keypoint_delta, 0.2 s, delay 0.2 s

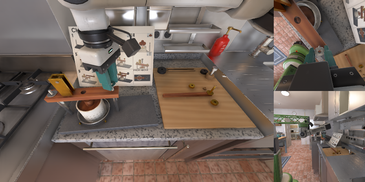R -85 215 232, 0 100 1, 34 -1 94, 29. Base. Head -14 48. Camera 410, 0 74 67, 100 0 0

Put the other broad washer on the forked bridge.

R502515499503500510496500491 B500500500
